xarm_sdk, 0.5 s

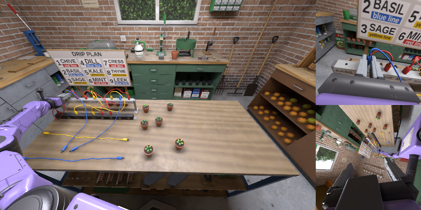R 310 -367 561, 37 78 -51, -89 14 -44, 94. L 547 820 152, 94 23 -26, 24 -97 0, 14. Base. Head 15 42. Camera 130 22 610, 72 19 -67, 26 -97 0
right.set_servo_cartesian([310.0, -366.6, 560.9, -139.2, 48.1, -66.4])
right.set_gripper_position(850)
left.set_servo_cartesian([547.3, 819.7, 151.8, -179.3, -74.9, 13.2])
left.set_gripper_position(123)
base.move(0.0, 0.0, 0.0)
head.move(15.1, 42.1)

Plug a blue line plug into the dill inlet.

right.set_servo_cartesian([310.3, -366.8, 560.7, -139.2, 48.1, -66.4])
left.set_servo_cartesian([548.1, 819.7, 146.0, -179.7, -74.9, 13.5])
left.set_gripper_position(0)
